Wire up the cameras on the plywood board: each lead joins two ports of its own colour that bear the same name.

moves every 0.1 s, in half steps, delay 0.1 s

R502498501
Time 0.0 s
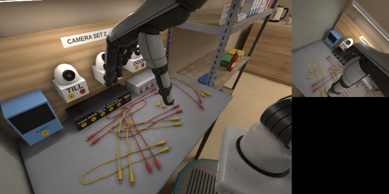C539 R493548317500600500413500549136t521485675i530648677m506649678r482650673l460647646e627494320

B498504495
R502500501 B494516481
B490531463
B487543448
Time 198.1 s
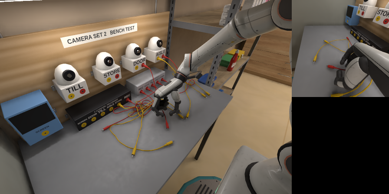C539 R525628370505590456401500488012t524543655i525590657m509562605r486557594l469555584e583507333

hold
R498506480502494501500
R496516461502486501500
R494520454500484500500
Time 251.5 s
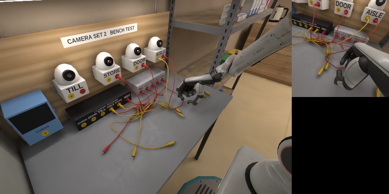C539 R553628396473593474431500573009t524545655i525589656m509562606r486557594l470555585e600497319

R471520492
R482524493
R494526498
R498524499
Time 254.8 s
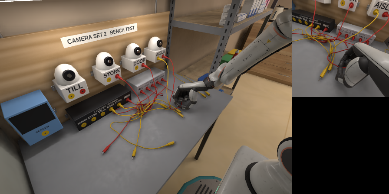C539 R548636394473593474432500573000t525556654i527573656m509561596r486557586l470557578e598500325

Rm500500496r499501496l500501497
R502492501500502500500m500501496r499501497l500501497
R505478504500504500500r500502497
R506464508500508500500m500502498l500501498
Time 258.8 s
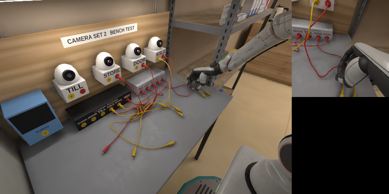C539 R575633438465593486464500593000t525556654i527573656m509564589r485561579l469560572e606509340

hold
Rt501507496i501493496m500500501l500500501
Rt500501498i500501498m500498507r500500504l501498505
Rt499492500i498511500m500498512r501495508l502496510
Rt499489501i497515501m499499513r500497512l501498506
Rt500489502i498513501
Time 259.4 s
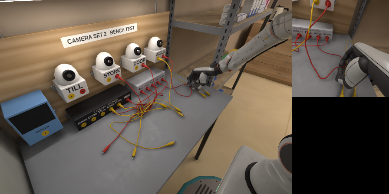C539 R575633438465593486464500593000t524552654i526581656m509562599r486557586l470556580e606509340

Ri499506500m500500503l500500502
Rt501499500i500501500m500500502r500500502l501498504
Ri500499500l501499504
hold
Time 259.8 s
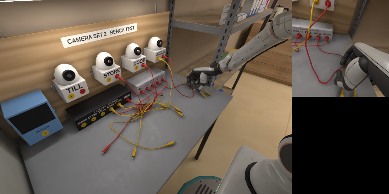C539 R575633438465593486464500593011t524544655i525589657m509562605r486557593l470555583e606509340

Rt500501500
R500488497502500501500
R499472494504500501500
R497456487506506499500
R489446473504516498500
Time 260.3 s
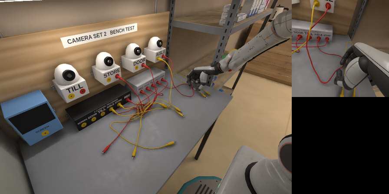C539 R575631438465593487464499593009t525545655i525589657m509562605r486557594l470555585e606507338

R476444454501524498500
R464452437498528499500
R451462427497532500500
R444472423497534500500
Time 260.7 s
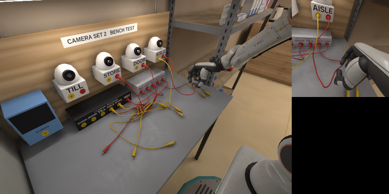C539 R571621431464593494477497597009t525545655i525589657m509562605r486557594l470555585e602498321

R437482425499534502500
R433490427499532504500
R439496435501526506500
R457500455500516503500
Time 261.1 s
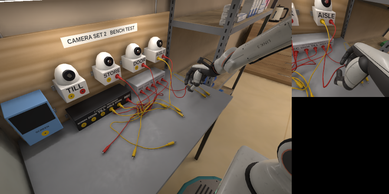C539 R556615414462592504507498600009t525545655i525589657m509562605r486557594l470555585e599493300

R472506472499508502500
R475506477497506503500
R475504477500506503500
R476504475500508503500
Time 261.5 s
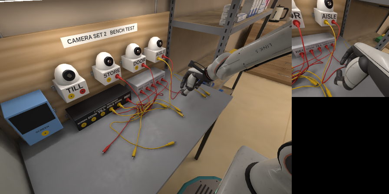C539 R549615407461592509516498599009t525545655i525589657m509562605r486557594l470555585e599492293

R463510467502508504500
R442518450502510504500
R432534444499510502500
R435550450494506498500
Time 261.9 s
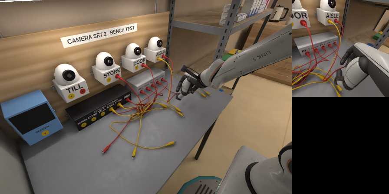C539 R540617399459590513524497597009t525545655i525589657m509562605r486557594l470555585e599492292

R457544467494502498500
R482520488
hold
R503498500
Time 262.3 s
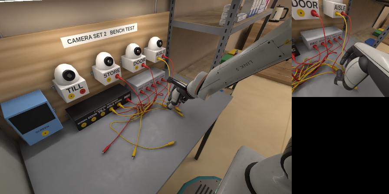C539 R530625391461591512528499596009t525545655i525589657m509562605r486557594l470555585e594493297

hold
hold
hold
R502500501
hold
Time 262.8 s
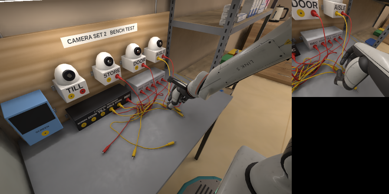C539 R530625391460591511527500596009t525545655i525589657m509562605r486557594l470555585e594493297

hold
R506498502t500499500i500500499
R522488518500494500500t499493500i499506500
R539480532500488500500t499487501i499511500
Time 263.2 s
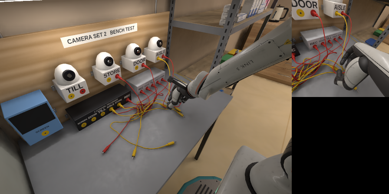C539 R530625392460591511527500596009t525545655i525589657m509562605r486557594l470555585e594493297

R536484532500490500500t496485508i497515509
R523492522500494500500t494486515i497513514
R516496515500496500500t496492513
R516496515500496500500t500496506i499503505
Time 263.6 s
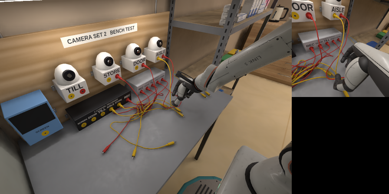C539 R537623398460591508520500598035t520528664i522606666m509562605r486557594l470555585e597492296

R517496517501496498500t501500501i500501502
R517496517503496500500t501500500
R516496515502496501500t501500500
R519498515500496500500t501499500
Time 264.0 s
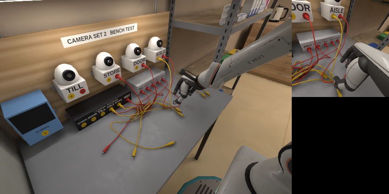C539 R540622401460591507516500599040t520524670i521610672m509562605r486557594l470555585e597493297

R515498513500496500500
R511500512
R511502509502496501500
R512502510
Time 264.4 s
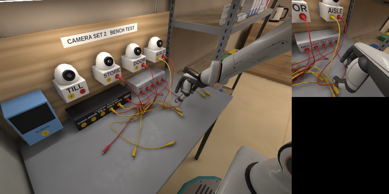C539 R543621404460592506514500599041t521524671i521610672m509562605r486557594l470555585e597493299

R512498510500496503500
R511500509
R512500510499496502500
R512500510499496502500
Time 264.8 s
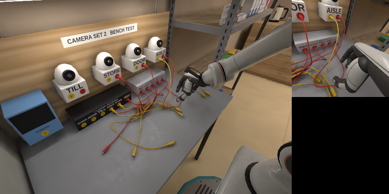C539 R545622406460592506513499599041t521524671i521610672m509562605r486557594l470555585e597493300

R512498510499496502500
R512498510499496502500
R511498512500496500500
R511498509500496500500
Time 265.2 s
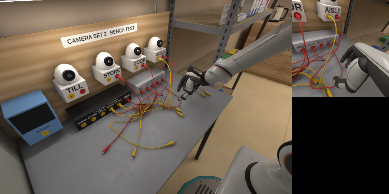C539 R548622408459591505510500599041t521524671i521610672m509562605r486557594l470555585e597493302

R511498509
R519500521500494500500
R534502538500490500500
R543506545500488500500
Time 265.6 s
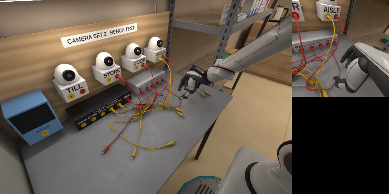C539 R551622412459591503507499600041t521524671i521609672m509562605r486557594l470555585e597494305

R551508555500484500500
R556512564500482500500
R559516567500484500500
R555518566502484501500
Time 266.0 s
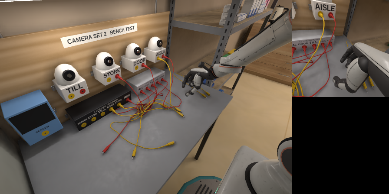C539 R562625423459591498495500600041t521524671i521609672m509562605r486557594l470555585e599497318

R547520556502486501500
R537522543501488498500
R521516525
R506504508503498500500
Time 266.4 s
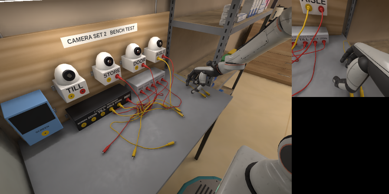C539 R572630435460591492483501598041t521524671i521609672m509562605r486557594l470555585e604504332

hold
hold
hold
hold
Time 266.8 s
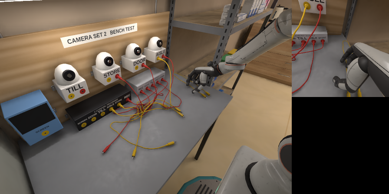C539 R573630437460591492482500598041t521524671i521609672m509562605r486557594l470555585e604505334

hold
R497496497
hold
hold
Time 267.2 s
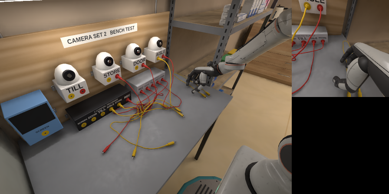C539 R573630437460591493482500598041t521524671i521609672m509562605r486557594l470555585e604504333

hold
R492476478494498495500
R483454455488496490500
R469450436486496489500
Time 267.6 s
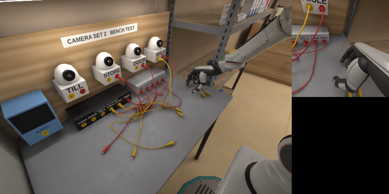C539 R571627433462592489481503598041t521524671i521609672m509562605r486557594l470555585e604503331

R460464423486496489500
R449476414486494489500
R446486414486494489500
R445498416488496490500
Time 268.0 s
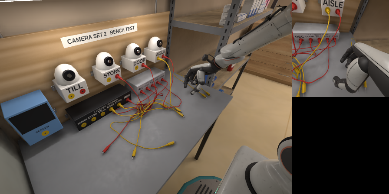C539 R564621419469593481479513597041t521524671i521609672m509562605r486557594l470555585e600497317

R444506420491496492500
R449518433
R458530450497498500500
R476536473
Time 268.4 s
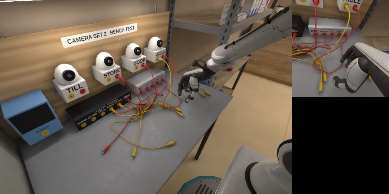C539 R551623401475593475478520596041t521524671i521609672m509562605r486557594l470555585e597494307

R492536488
R505528504
R511520512
R516508518
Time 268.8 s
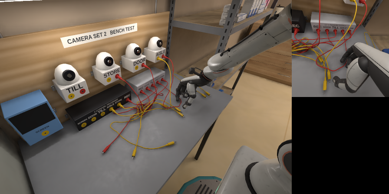C539 R549630399475593474478521595041t521524671i521609672m509562605r486557594l470555585e596495311

R522502523i500502500
R526502529
R531502535i499504500
R537500540
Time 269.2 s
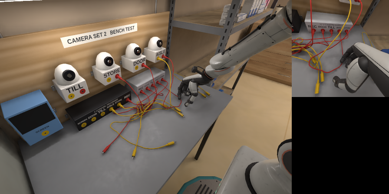C539 R554631405474593474477520595040t521524670i522607671m509562605r486557594l470555585e596496315

R541500544
R545502550i499504501
R543502551
R543502548i499504501
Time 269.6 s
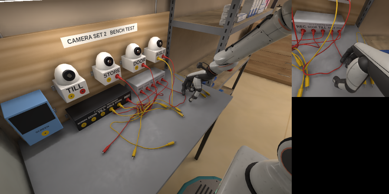C539 R563631415474593474477520595040t521524670i522608671m509562605r486557594l470555585e598499322

R545502550
R544502547
R541504541
R536504535
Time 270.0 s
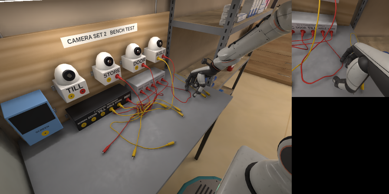C539 R571630426474593474476520595042t521524671i523612672m509562605r486557594l470555585e601502329

R533502527
R520490511i496499500
R510474498
R502454491i496496499
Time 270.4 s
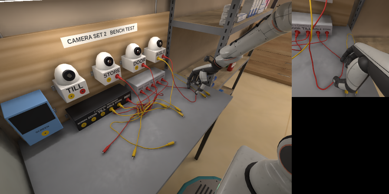C539 R575629430474593474476520595043t521524671i521612672m509562605r486557594l470555585e602504333

R496446492i500498499
R498464493i501498500
hold
Ri501500500
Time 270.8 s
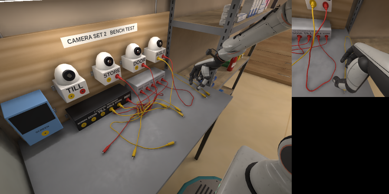C539 R575621429474593474478520595041t521524671i520609672m509562605r486557594l470555585e602501327

hold
R498494499t500501497i500498495
R492474491506502502500t501507488i502492485
R481454479512506505500t503511485i503489486
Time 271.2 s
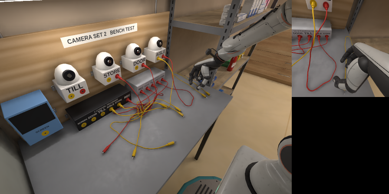C539 R575621429475593474478521595040t521524670i521608670m509562605r486557594l470555585e602501327

R460454460516514508500t502510489i502489492
R443470446518522512500t501509496i501490499
R435484437518526512500t501506499i501490500
R437492435515528510500i501495500
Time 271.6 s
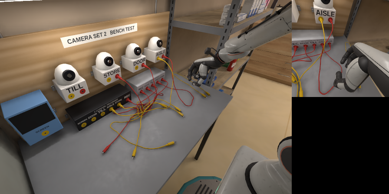C539 R565612421466593491489506599017t524538655i524592657m509562605r486557594l470555585e600495311

R434498433514528509500t501503500i501496500
R432500434513526506500t500502500
R451504449509518502500t500502500i500498500
R467504471502510501500t500504500
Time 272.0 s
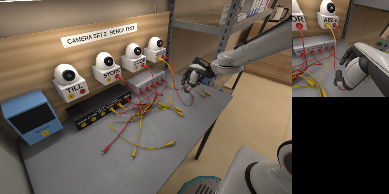C539 R550611408461592508510495599011t525542655i525588657m509562605r486557594l470555585e600492293

R474506478500506500500t500501499i500498499
R475506480498506499500t501505497i501494497m500500497r500500497l500500498
R477504478498506499500t500500499i500499499m500500501r500499500l501500500
R469508475500508497500t499500501i499502501r500500501
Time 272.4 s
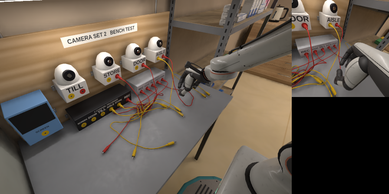C539 R544612403462592512516494598005t525547653i526584655m509562603r486557592l469555583e601492290

R451520462497512495500t499500502m500500502l500500501
R437536454492512491500
R442556457489510486500
R456562469489508486500
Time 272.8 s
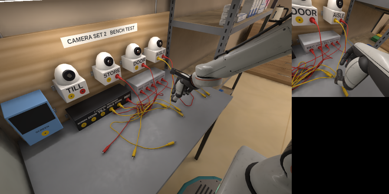C539 R533618394468594511525497597007t524546655i525587657m509562606r486557594l469555585e599492292

R477536487491504492500l501500500
R495508496496500499500
hold
R503498500
